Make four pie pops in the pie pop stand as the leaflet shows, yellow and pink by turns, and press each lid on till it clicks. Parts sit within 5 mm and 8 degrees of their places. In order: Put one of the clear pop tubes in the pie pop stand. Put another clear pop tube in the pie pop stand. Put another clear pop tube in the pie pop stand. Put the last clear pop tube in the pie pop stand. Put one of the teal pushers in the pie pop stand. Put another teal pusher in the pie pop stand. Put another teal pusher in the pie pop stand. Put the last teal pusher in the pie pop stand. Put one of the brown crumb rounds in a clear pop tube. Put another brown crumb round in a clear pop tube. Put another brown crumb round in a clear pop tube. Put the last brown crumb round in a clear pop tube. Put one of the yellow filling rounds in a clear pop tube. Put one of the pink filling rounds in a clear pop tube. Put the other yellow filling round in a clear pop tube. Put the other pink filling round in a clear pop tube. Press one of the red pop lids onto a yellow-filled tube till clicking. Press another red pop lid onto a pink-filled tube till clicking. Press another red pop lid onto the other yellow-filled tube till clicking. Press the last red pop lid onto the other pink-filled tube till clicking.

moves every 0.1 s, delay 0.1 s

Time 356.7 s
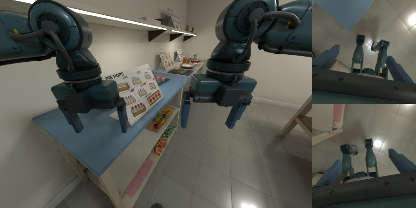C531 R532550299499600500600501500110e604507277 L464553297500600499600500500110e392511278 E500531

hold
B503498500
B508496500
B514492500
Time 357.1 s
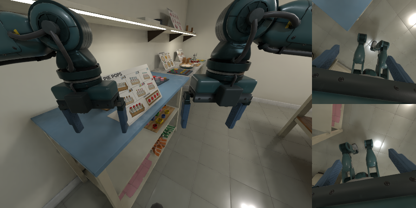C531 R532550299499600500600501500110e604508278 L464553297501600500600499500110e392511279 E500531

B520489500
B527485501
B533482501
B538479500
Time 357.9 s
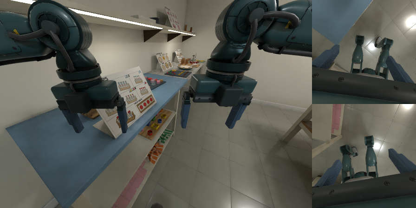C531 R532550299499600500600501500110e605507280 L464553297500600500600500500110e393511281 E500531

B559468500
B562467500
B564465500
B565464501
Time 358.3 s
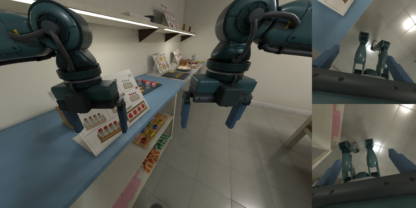C531 R532550299499600500600501500110e606507281 L464553297500600499600500500110e394511281 E500531

B566464501
B567464500
B567464500
B566464500
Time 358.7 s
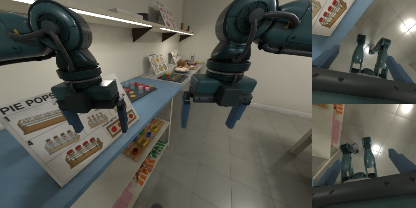C531 R532550299499600500600501500110e605507281 L464553297500600499600500500110e394511281 E500531

B565465501
B563466500
B560467500
B557469500
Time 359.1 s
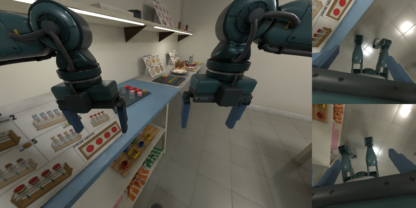C531 R532550299499600500600501500110e605507280 L464553297500600499600500500110e394511281 E500531

B554471501
B550473500
B546475500
B540478500
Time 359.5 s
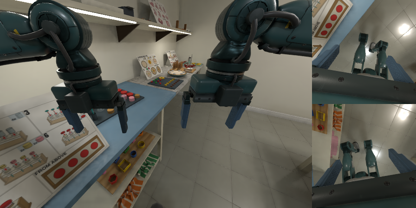C531 R532550299499600500600501500110e605507279 L464553297500600499600500500110e393511280 E500531

B535481500
B529484500
B524487500
B518490500
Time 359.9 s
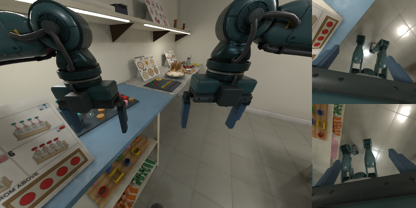C531 R532550299499600500600501500110e604507278 L464553297500600499600500500110e392511279 E500531

B512493500
hold
B502499500
hold
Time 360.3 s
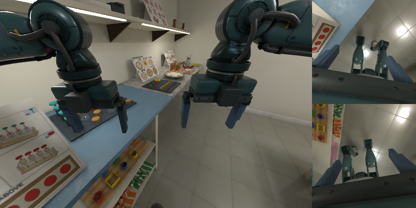C531 R532550299499600500600501500110e603507277 L464553297500600499600500500110e392511278 E500531

B502499500
B503498500
B505498500
B505497500
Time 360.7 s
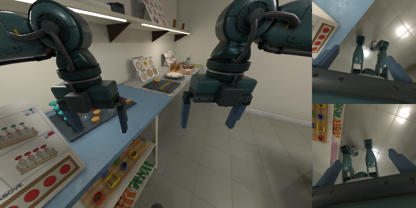C531 R532550299499600500600501500110e604507278 L464553297500600499600500500110e392511278 E500531

B506497500
B507496500
B507496500
B508496500
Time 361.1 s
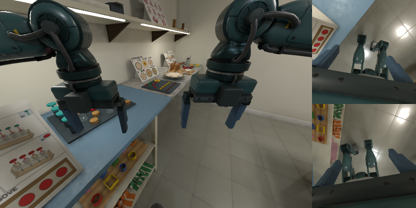C531 R532550299499600500600501500110e604507278 L464553297500600499600500500110e392511278 E500531

B508496500
B509495500
B509495500
B510495500
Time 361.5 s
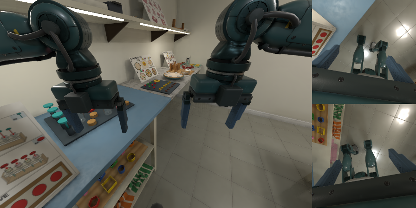C531 R532550299499600500600501500110e604507278 L464553297500600499600500500110e392511278 E500531

B510495500
B510495501
B509495501
B509494500
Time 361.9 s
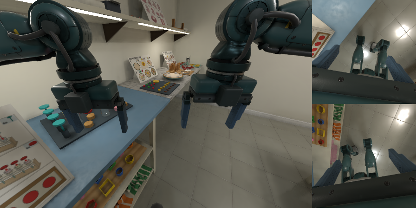C531 R532550299499600500600501500110e604507278 L464553297500600499600500500110e392511278 E500531

B510494499
B510495500
B509496500
B508496500
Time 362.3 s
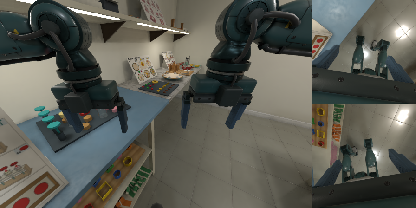C531 R532550299499600500600501500110e604507278 L464553297500600499600500500110e392511278 E500531

B508495500
B508495500
B507496500
B506497500
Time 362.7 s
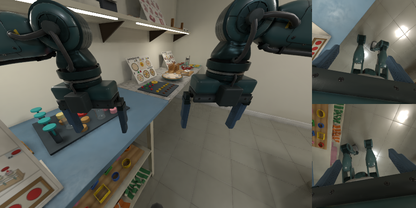C531 R532550299499600500600501500110e604507278 L464553297500600499600500500110e392511278 E500531

B505498500
B504498500
B503498500
B503498500
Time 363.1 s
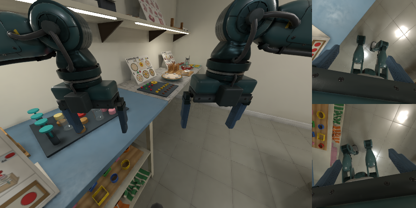C531 R532550299499600500600501500110e604507277 L464553297500600499600500500110e392511278 E500531

hold
hold
hold
hold
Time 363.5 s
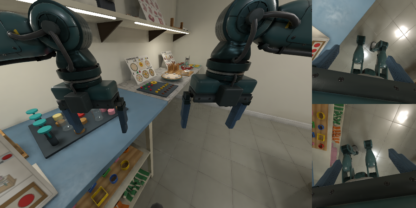C531 R532550299499600500600501500110e604507277 L464553297500600499600500500110e392511278 E500531

B501500500
B502499500
hold
B502499500
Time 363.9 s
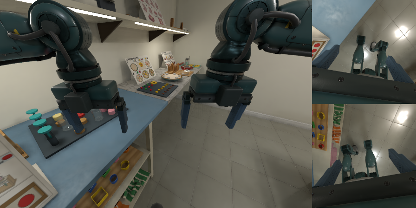C531 R532550299499600500600501500110e604507277 L464553297500600499600500500110e392511278 E500531

B502499500
B502498500
B502498500
B503498500
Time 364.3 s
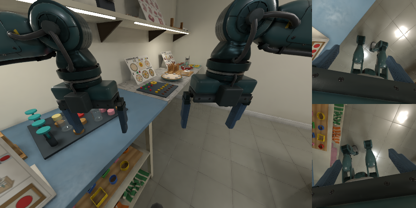C531 R532550299499600500600501500110e604507277 L464553297500600499600500500110e392511278 E500531

B504499500
B504499500
B504498500
B504497500
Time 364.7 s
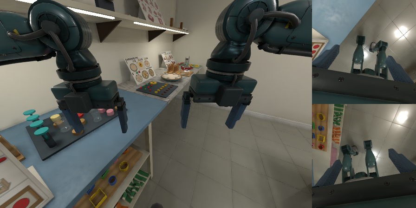C531 R532550299499600500600501500110e604507277 L464553297500600499600500500110e392511278 E500531

B504497500
B504498500
B504498500
B505498500
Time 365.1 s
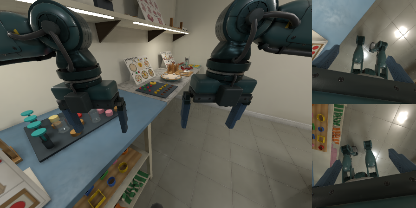C531 R532550299499600500600501500110e604507277 L464553297500600499600500500110e392511278 E500531

B505497500
B505497500
B505497500
B505498500
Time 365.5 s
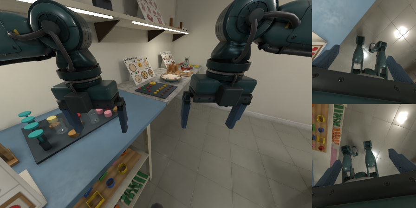C531 R532550299499600500600501500110e603507277 L464553297500600499600500500110e392511278 E500531

B505498500
B505497500
B505497500
B505497500
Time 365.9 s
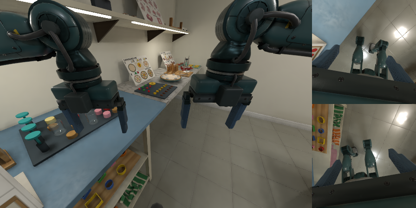C531 R532550299499600500600501500110e604507278 L464553297500600499600500500110e392511278 E500531

B505497500
B505497500
B504498500
B504498500
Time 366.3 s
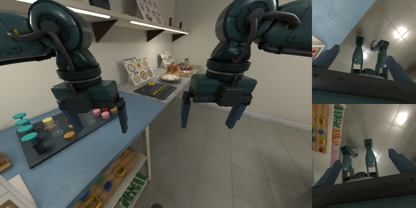C531 R532550299499600500600501500110e603507277 L464553297500600499600500500110e392511278 E500531

B504498501
B505497500
B504498500
B504498500
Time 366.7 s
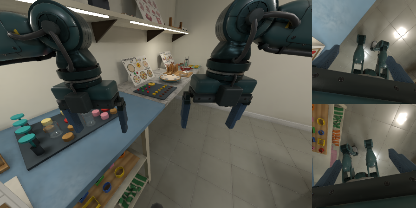C531 R532550299499600500600501500110e604507277 L464553297500600499600500500110e392511278 E500531

B504498500
B504498500
B503498500
B502499500
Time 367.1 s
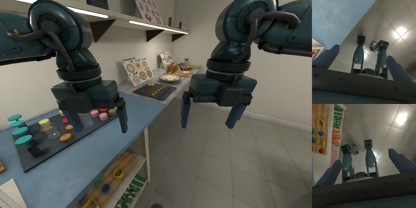C531 R532550299499600500600501500110e603507277 L464553297500600499600500500110e392511278 E500531

B502499500
B502499500
B502499500
B502499500
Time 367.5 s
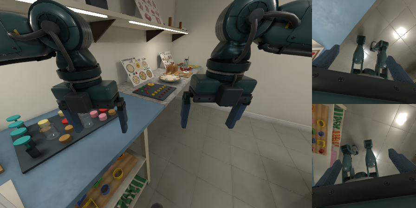C531 R532550299499600500600501500110e604507277 L464553297500600499600500500110e392511278 E500531

hold
hold
B500499500
hold
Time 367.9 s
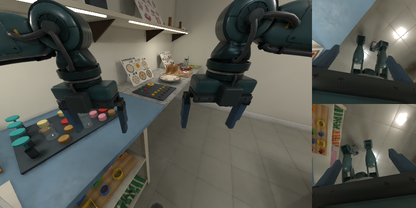C531 R532550299499600500600501500110e604507277 L464553297500600499600500500110e392511278 E500531

hold
hold
B501500500
B502500500
